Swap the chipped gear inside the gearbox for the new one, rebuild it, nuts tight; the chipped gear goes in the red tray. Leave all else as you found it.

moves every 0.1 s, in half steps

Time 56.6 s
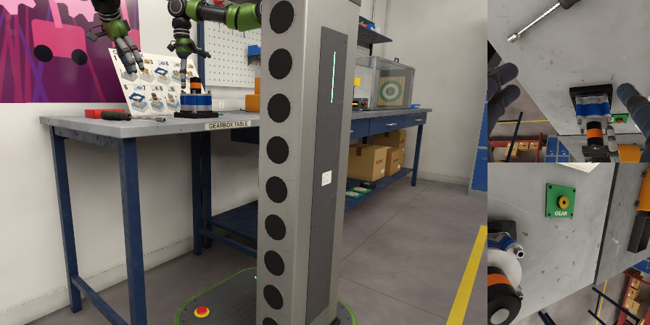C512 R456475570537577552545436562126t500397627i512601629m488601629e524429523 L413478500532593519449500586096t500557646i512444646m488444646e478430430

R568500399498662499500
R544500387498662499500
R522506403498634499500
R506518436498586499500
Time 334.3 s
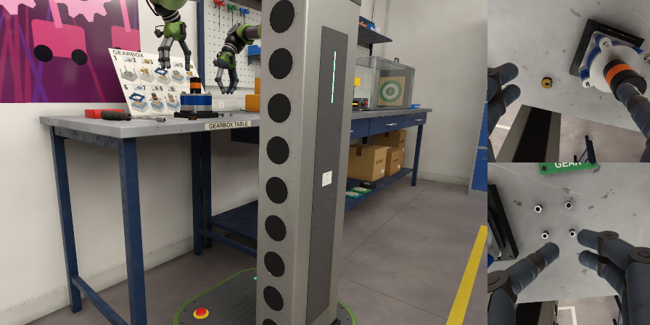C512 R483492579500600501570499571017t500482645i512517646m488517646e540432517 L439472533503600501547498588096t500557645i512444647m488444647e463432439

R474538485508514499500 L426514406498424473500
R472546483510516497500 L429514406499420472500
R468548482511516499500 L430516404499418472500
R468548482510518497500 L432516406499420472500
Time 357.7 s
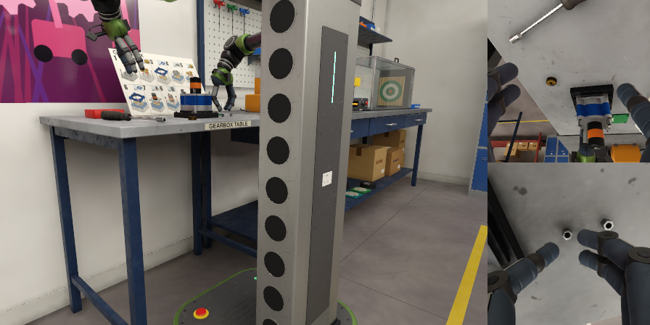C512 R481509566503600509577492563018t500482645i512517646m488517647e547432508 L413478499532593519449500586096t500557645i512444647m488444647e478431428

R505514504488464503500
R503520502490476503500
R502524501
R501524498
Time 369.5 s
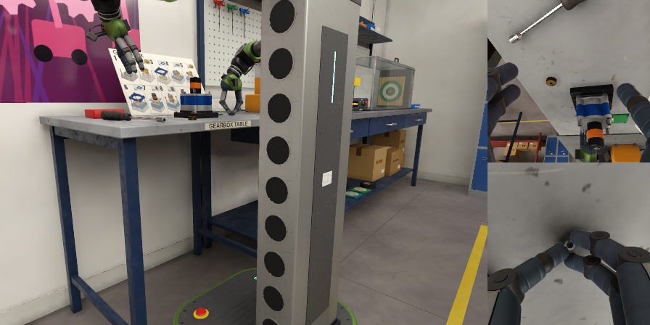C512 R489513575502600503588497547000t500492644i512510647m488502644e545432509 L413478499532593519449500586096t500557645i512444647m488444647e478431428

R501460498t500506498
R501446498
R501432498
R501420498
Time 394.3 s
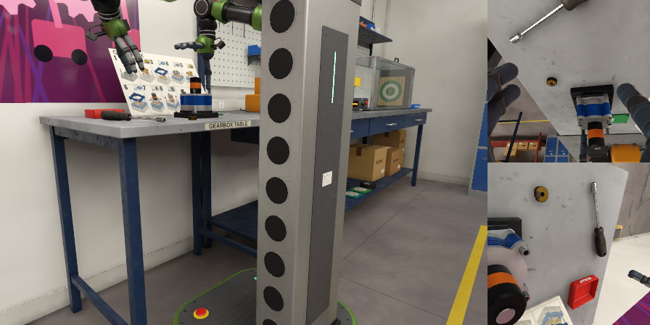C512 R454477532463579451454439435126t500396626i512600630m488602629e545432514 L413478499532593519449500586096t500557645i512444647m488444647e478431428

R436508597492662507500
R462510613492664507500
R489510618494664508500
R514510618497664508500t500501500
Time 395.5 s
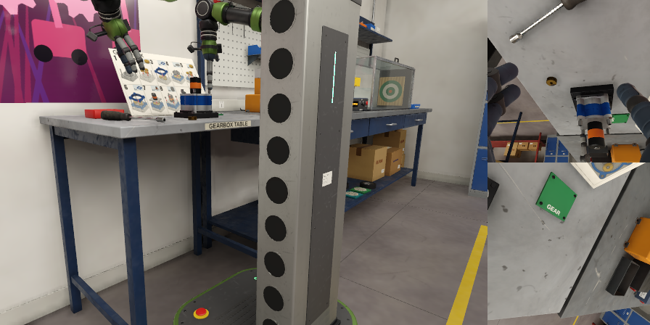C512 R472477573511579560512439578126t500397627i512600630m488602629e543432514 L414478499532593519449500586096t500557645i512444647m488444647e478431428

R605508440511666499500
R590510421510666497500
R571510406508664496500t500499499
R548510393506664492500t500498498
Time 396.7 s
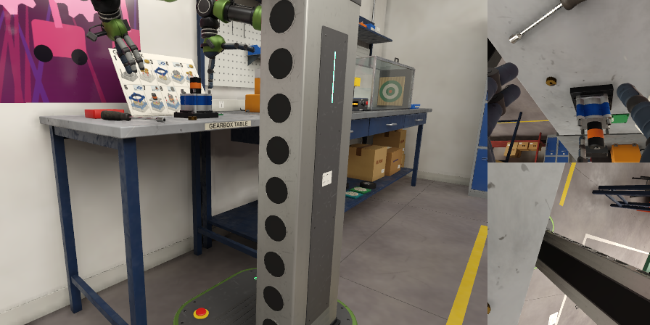C512 R490475546563577486575436483126t500397626i512600630m488602629e545432514 L413478499532593519449500586096t500557645i512444647m488444647e478431428

hold
R506500535500452500500
R503500571500402500500
R489500601500360500500
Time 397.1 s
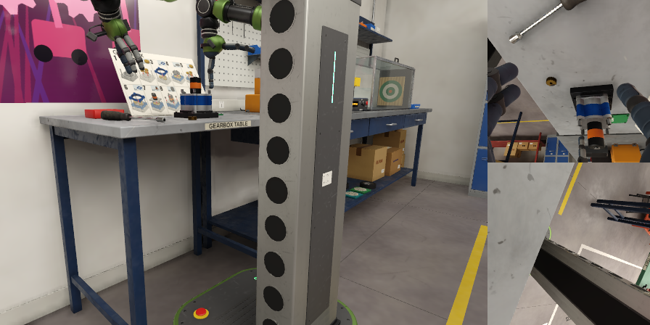C512 R491475551564576498576435498126t500399628i512600630m488602629e545432514 L413478499532593519449500586096t500557645i512444647m488444647e478431428

R466500608500344500500
R442500600502340501500
R422500583502340501500
R405498563502340501500
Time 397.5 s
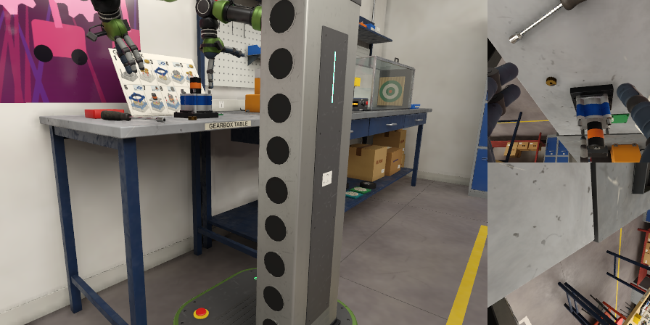C512 R483475569543577548550436558126t500399628i512600630m488602629e545432514 L413478499532593519449500586096t500557645i512444647m488444647e478431428

R391500542500340500500
R385500517500340500500
R385500491499340502500
R389500463499338502500
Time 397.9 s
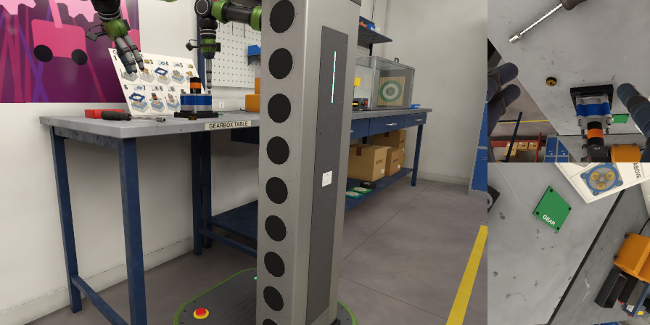C512 R464475574490577563487436575126t500399628i512600630m488602629e544432514 L413478499532593519449500586096t500557645i512444647m488444647e478431428

R400498439499338502500
R415498418502338501500
R435498401502340501500
R460498389499340502500
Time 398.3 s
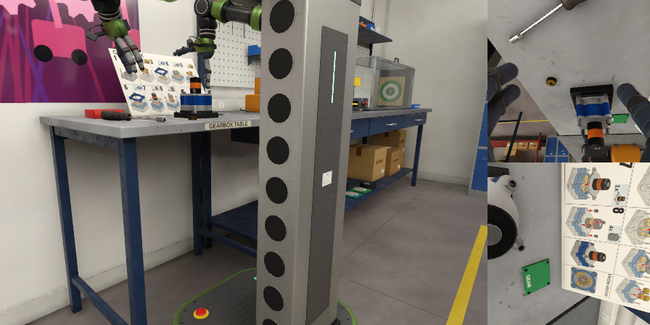C512 R447475562444577531432436536126t500399628i512600630m488602629e544432514 L413478499532593519449500586096t500557645i512444647m488444647e478431428

R486500382500340500500
R511500382500340500500
R536500386500340500500
R560500397498340499500
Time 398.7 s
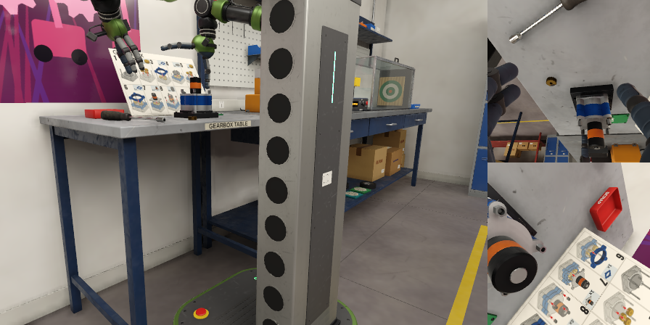C512 R446475542441577476429436470126t500399628i512600630m488602629e545432514 L413478499532593519449500586096t500557645i512444647m488444647e478431428

R581500413498340499500
R599500433498338499500
R611500455500338500500
R620500480500338500500
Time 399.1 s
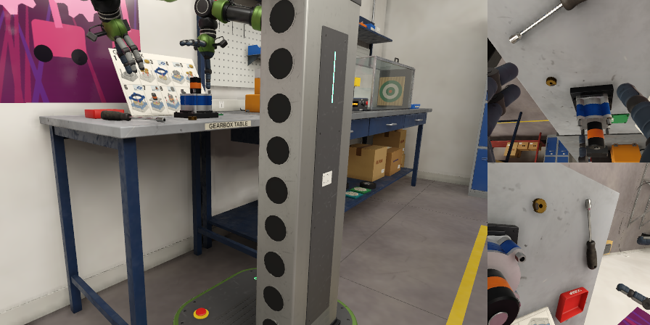C512 R461475529482577438479436426126t500399628i512600630m488602629e545432514 L413478499532593519449500586096t500557645i512444647m488444647e478431428

R619500507500340500500
R616500533500340500500
R600502553501348498500
R568512546501390498500
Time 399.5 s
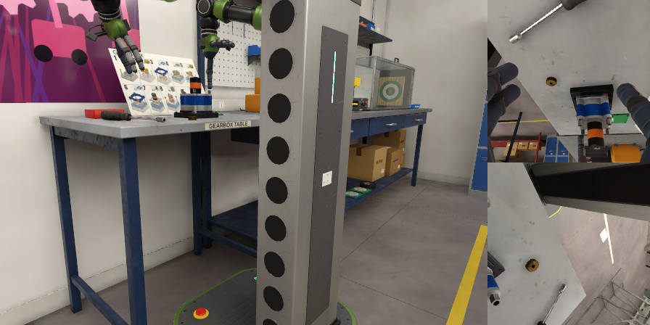C512 R481475532536577447545436437126t500399628i512600630m488602629e546432513 L413478499532593519449500586096t500557645i512444647m488444647e478431428

R531522525501446498500
R487522484500526500500
R449516458498590499500t500497498
R416516449497636498500t500496497
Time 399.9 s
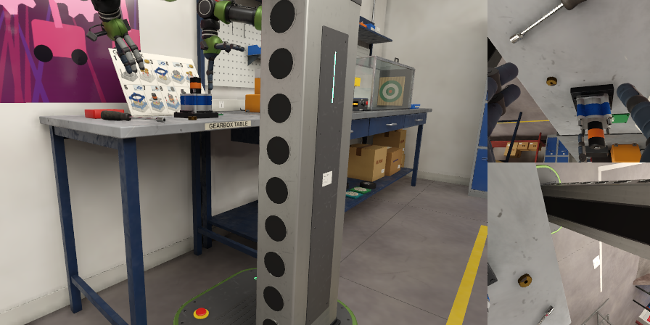C512 R482477533538579452550438439126t500400629i512600630m488602629e547432513 L414478499532593519449500586096t500557645i512444647m488444647e478431428

R393512462492654497500t500496497
R383512484491660498500t500496496
R382510511490662500500t500495495
R386512538490662500500
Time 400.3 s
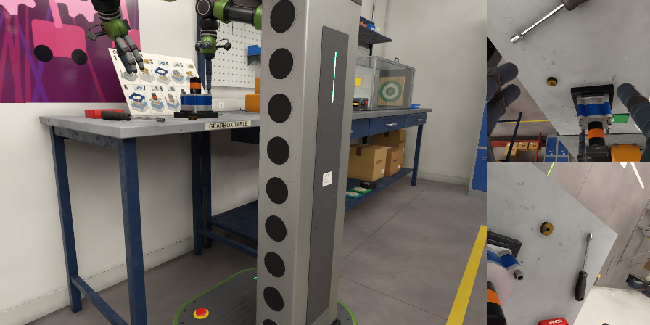C512 R464477528488579440486439422126t500399628i512600630m488602629e546432513 L414478499532593519449500586096t500557645i512444647m488444647e478431428

R398510562490662503500t500495495
R413510584492662504500
R436510600492662507500t500496496
R459510610494662508500t500496496
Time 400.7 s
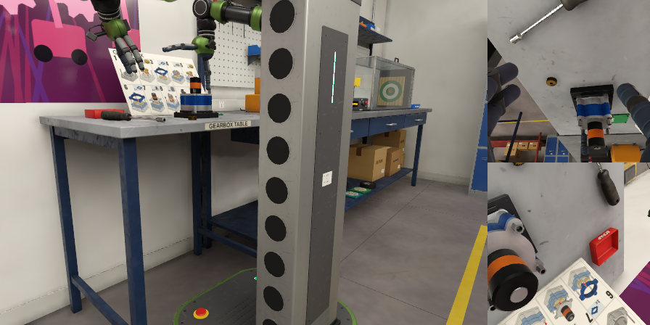C512 R447477540445579473431439462126t500397627i512600630m488602629e544432515 L413478499532593519449500586096t500557645i512444647m488444647e478431428

R486510619495662509500t500496496
R511510618495662509500
R538510614498662509500
R563510601500662510500
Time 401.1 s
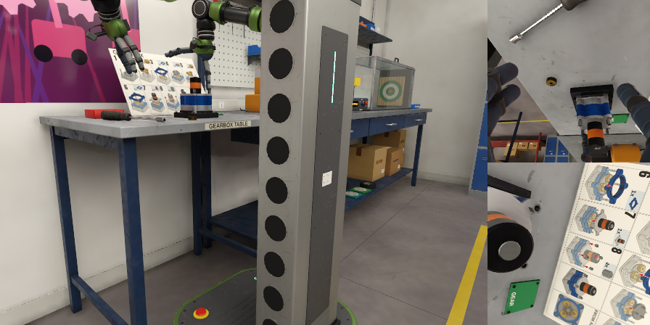C512 R446477560444579525427438530126t500396626i512600630m488602629e542432515 L413478499532593519449500586096t500557645i512444647m488444647e478431428

R583510585504662508500t500497497
R602510565505664507500
R613510541506664505500
R620512515506664505500
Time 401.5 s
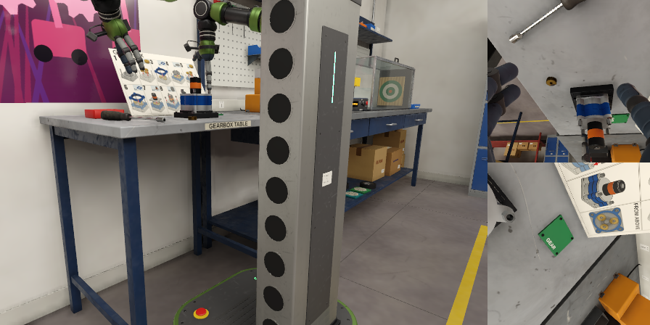C512 R461477574484579560477438576126t500396626i512600630m488602629e542432515 L414478499532593519449500586096t500557645i512444647m488444647e478431428

R621510488508664503500
R616510462509664502500
R606510436508666499500
R590510415508666496500
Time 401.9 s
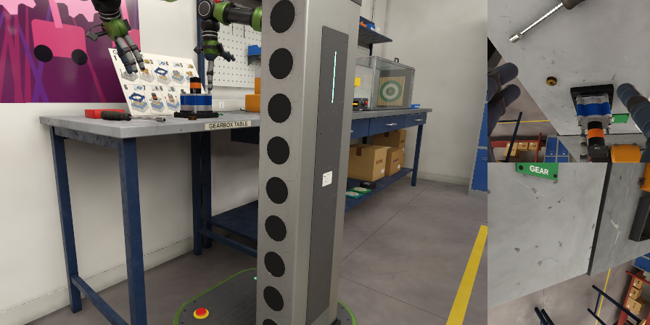C512 R481477570536579550545439565126t500397626i512600630m488602629e545432514 L414478499532593519449500586096t500557645i512444647m488444647e478431428

R567510398507666495500t500497497
R543508387506664492500
R518506387505656491500t500497497
R504496417502614491500t500497497
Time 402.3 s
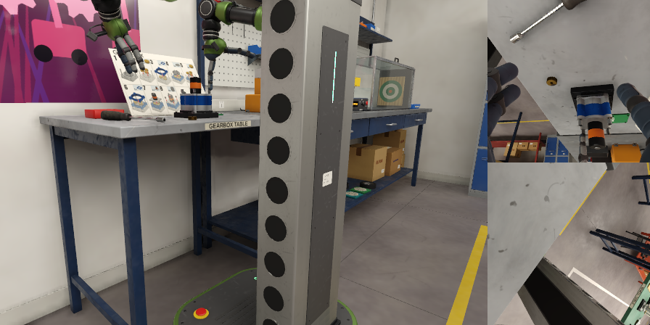C512 R491477552561579503579439505126t500397627i512600630m488602629e547432513 L414478499532593519449500586096t500557645i512444647m488444647e478431428

R497484452502566491500
R498482480
Rt500498498
Rt500499499
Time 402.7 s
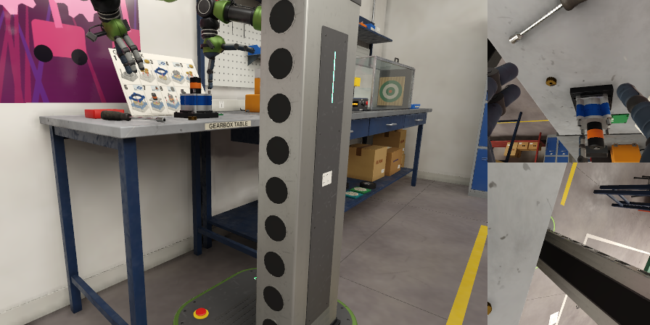C512 R490475546562577485575436483126t500397627i512600630m488602629e546432513 L413478499532593519449500586096t500557645i512444647m488444647e478431428

Rt500499500
Rt500501500
Rt500501501
R504500521500472500500
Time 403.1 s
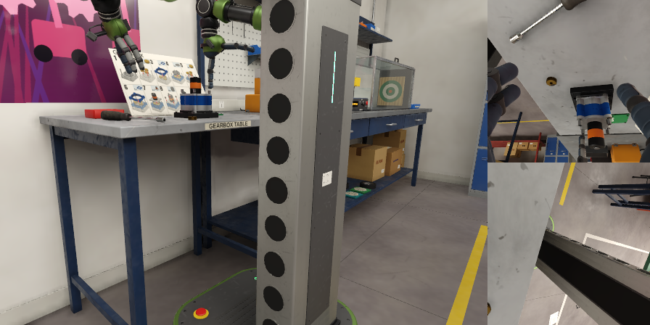C512 R490475546563577485574436482126t500397627i512600630m488602629e545432514 L413478499532593519449500586096t500557645i512444647m488444647e478431428

R507500556500426500500
R498500590500380500500
R481500605500354500500
R454500604502342501500
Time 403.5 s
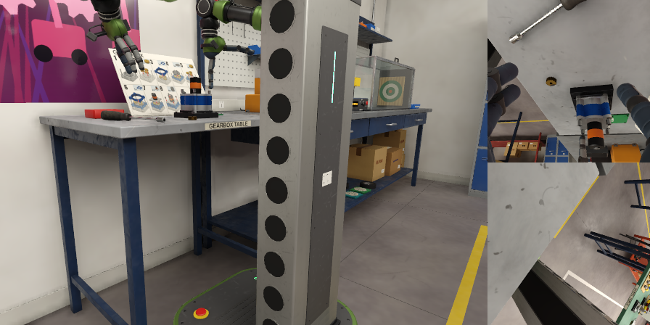C512 R490475558562576518573436522126t500397627i512600630m488602629e545432514 L413478499532593519449500586096t500557645i512444647m488444647e478431428

R433500592502340501500
R414500574502340501500
R397500554500340500500
R388500529500340500500
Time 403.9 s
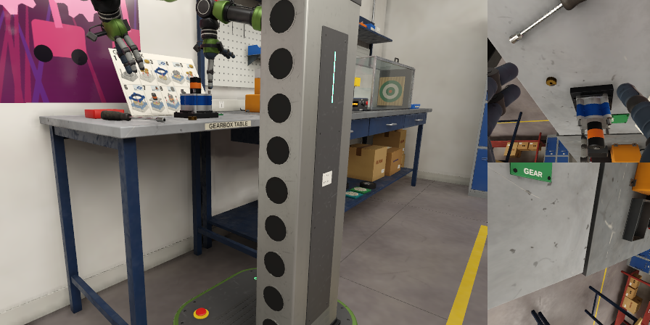C512 R477475573525577559529436571126t500397627i512600630m488602629e545432514 L413478499532593519449500586096t500557645i512444647m488444647e478431428

R381498503500338500500
R386498477500338503500
R394498450500338503500
R409500428499340502500
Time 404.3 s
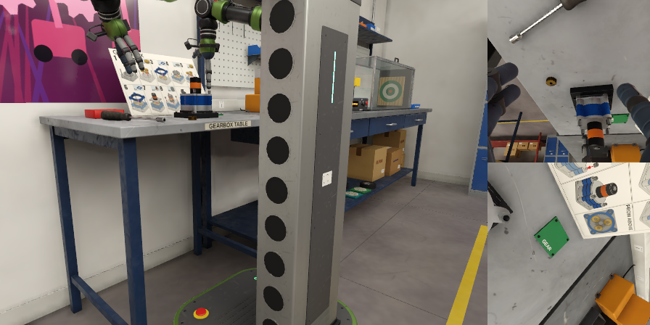C512 R456475571468577556462436567126t500397627i512600630m488602629e544432514 L413478499532593519449500586096t500557645i512444647m488444647e478431428

R425500408500340500500
R446498394500340500500
R471500385500340500500
R497500381500340500500
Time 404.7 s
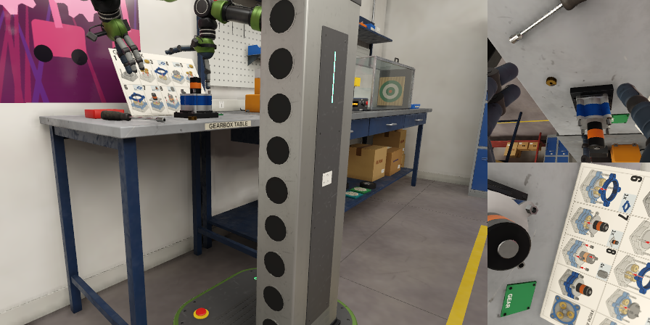C512 R445475555437577511424436512126t500397627i512600630m488602629e544432514 L413478499532593519449500586096t500557645i512444647m488444647e478431428

R525500385500340500500
R550498391499340502500
R573496404499340502500
R590498421498340499500
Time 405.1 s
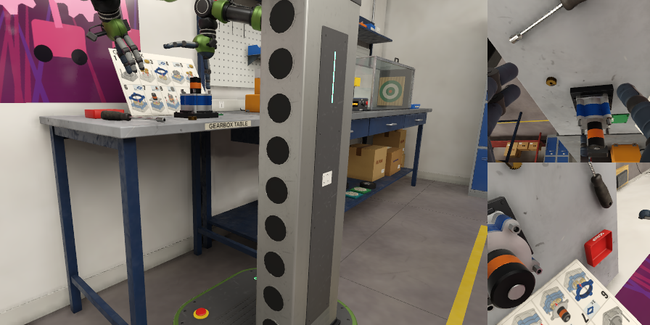C512 R450475536452577457443436449126t500397627i512600630m488602629e545432514 L413478499532593519449500586096t500557645i512444647m488444647e478431428

R607500444500338500500
R616502469501338498500
R619500494500340500500
R618500519501340498500
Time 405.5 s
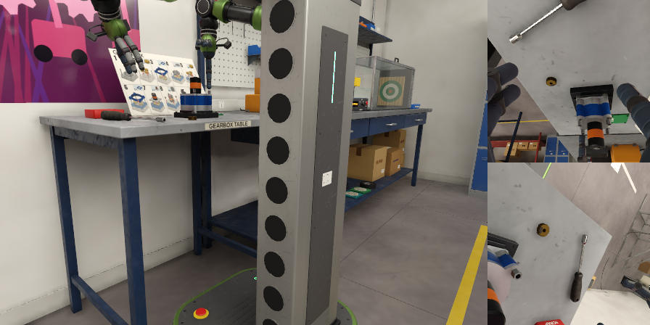C512 R469475528503577436505436423126t500397627i512600630m488602629e545432514 L413478499532593519449500586096t500557645i512444647m488444647e478431428

R609498545500340497500
R586506552501366498500
R552518541500414500500
R511524506500486500500
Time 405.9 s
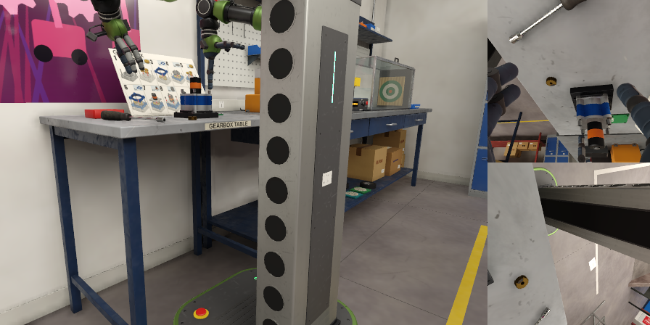C512 R485476536547577457557436448126t500397627i512600630m488602629e546432513 L413478499532593519449500586096t500557645i512444647m488444647e478431428

R466520468500562500500
R431514448498616499500t500499499
R403512452495648496500t500498498
R387510472492658497500t500498498
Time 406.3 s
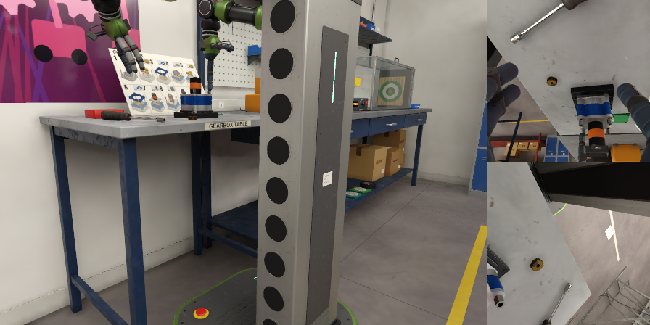C512 R476477529522579443529439427126t500398628i512600630m488602629e547432513 L414478499532593519449500586096t500557645i512444646m488444647e478431428

R380510497491662498500t500498498
R385510524490662500500t500498498
R393510548492662501500
R408510572490662503500t500498498
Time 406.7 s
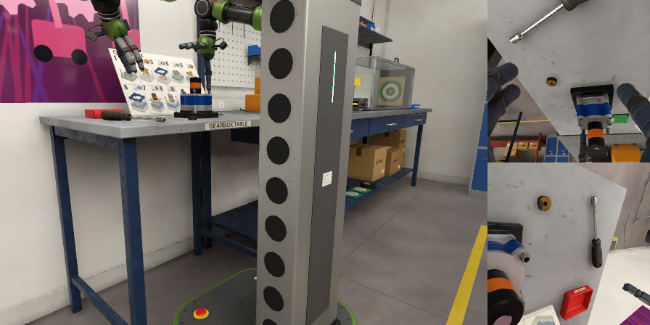C512 R456477531468579447461439431126t500397627i512600630m488602629e545432514 L413478499532593519449500586096t500557645i512444647m488444647e478431428

R424510593492662504500
R449508607492662507500
R473510616495662506500
R499508618498660509500
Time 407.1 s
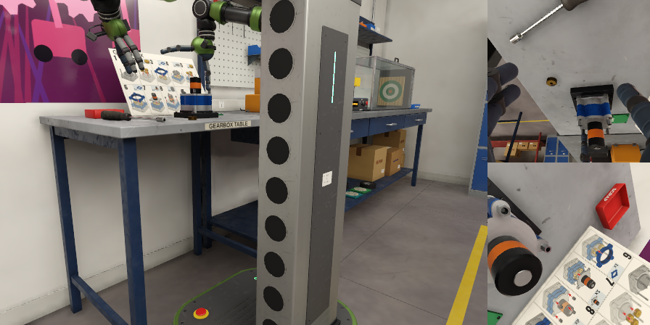C512 R445477548439579492422438488126t500397627i512600630m488602629e543432515 L413478499532593519449500586096t500557645i512444647m488444647e478431428

R524510615499660507500
R552510609501662508500
R574508596504662508500
R593510579504662508500
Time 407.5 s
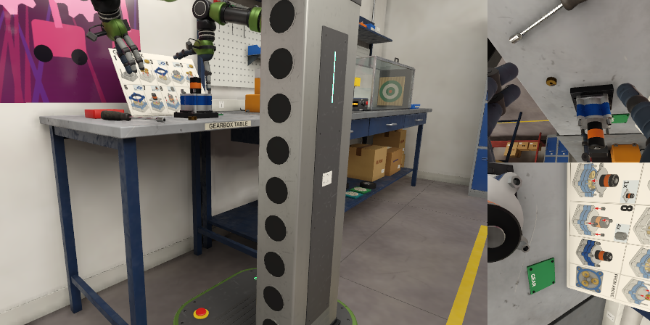C512 R451477567455579542441438553126t500397626i512600630m488602629e542432515 L413478499532593519449500586096t500557645i512444646m488444647e478431428

R609510555505662507500
R619510530506662505500
R623508502509664502500
R621508475510664500500
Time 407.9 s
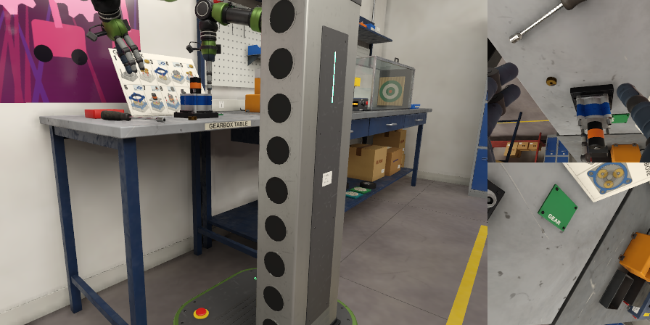C512 R469477574504579561504439579126t500397627i512600630m488602629e543432515 L414478499532593519449500586096t500557645i512444647m488444647e478431428

R612508451508664499500
R600510428507664498500
R580508408507664495500
R558508393505664494500
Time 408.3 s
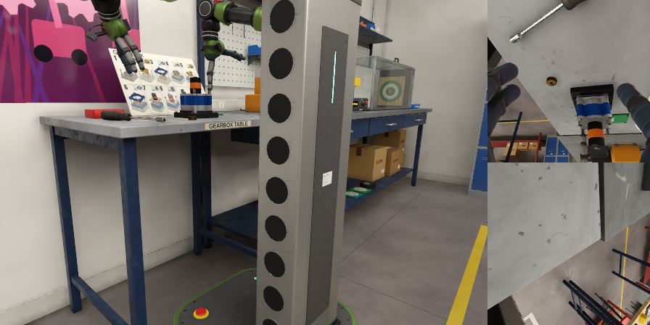C512 R487477564551579534565439546126t500397627i512600630m488602629e545432513 L414478499532593519449500586096t500557645i512444647m488444647e478431428

R532508385505662491500
R512502400503636492500
R501488434502588491500
R499482469
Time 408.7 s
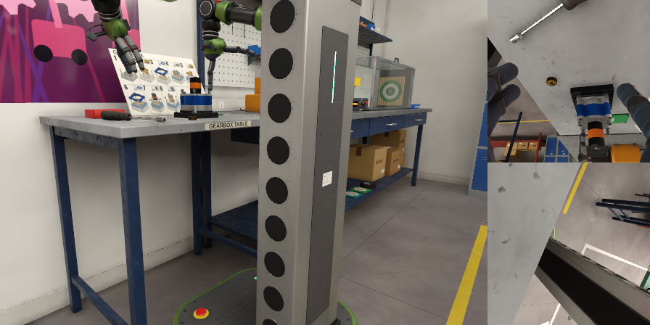C512 R491477547561578489577438488126t500397627i512600630m488602629e547432513 L414478499532593519449500586096t500557645i512444647m488444647e478431428

R500482490
Rt500499499
R502496497501502498500t500500499
Rt500500499
